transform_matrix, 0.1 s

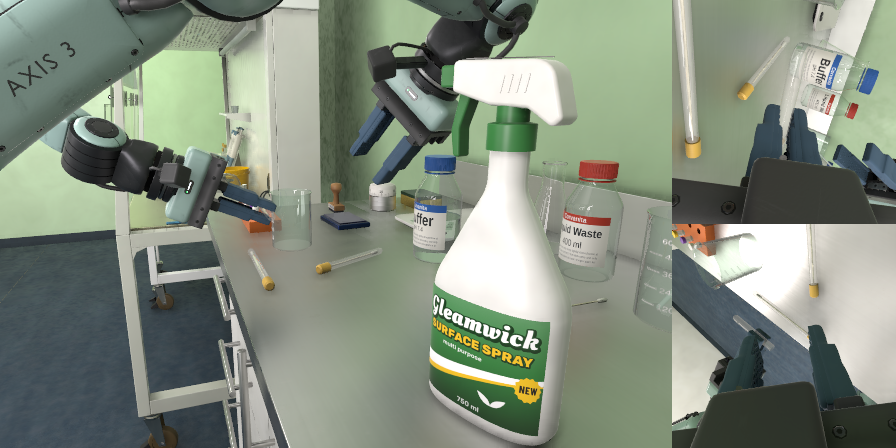R 481 -325 168, 18 63 -75, -21 -72 -66, 40. L 454 -171 94, 64 -65 -41, 29 -29 91, 9. Camera -85 -548 240, 87 43 -25, 44 -90 -1
right matrix: 0.960 -0.214 0.183 0.481 -0.282 -0.723 0.630 -0.325 -0.002 -0.657 -0.754 0.168; gripper: 0.040
left matrix: 0.711 0.286 0.643 0.454 0.703 -0.295 -0.647 -0.171 0.004 0.912 -0.411 0.094; gripper: 0.009

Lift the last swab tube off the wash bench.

right matrix: 0.953 -0.241 0.184 0.482 -0.303 -0.723 0.621 -0.330 -0.017 -0.648 -0.762 0.159
left gripper: 0.000
